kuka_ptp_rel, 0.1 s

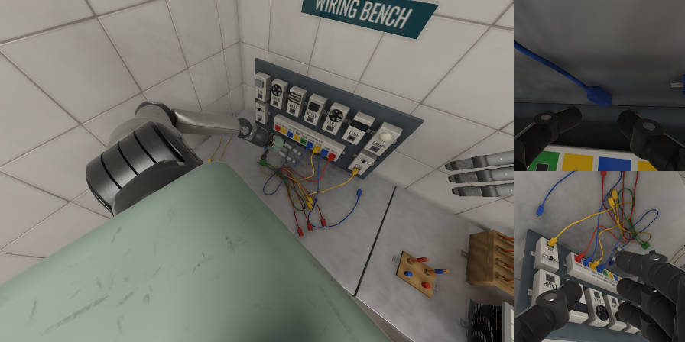R joints 131 41 -108 110 -58 36 22, 504 -72 1298, 5 44 -90, -87 46 18, 27, tips 0 -23 145, 23 21 146, 0 21 146, -23 21 146. L joints 12 68 -42 100 -17 -25 -9, 579 412 897, 69 -7 -72, 5 100 -5, 28, tips 0 24 145, 23 -102 129, 0 -22 147, -23 -100 132. Torso joints 858. Base. Camera 99 55 1571, 35 41 -84, 77 -64 0

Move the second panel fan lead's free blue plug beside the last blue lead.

R: GRIP(26.7)
L: PTP_REL {A1 0.00, A2 -0.11, A3 -0.06, A4 -0.12, A5 0.09, A6 0.03, A7 -0.11}
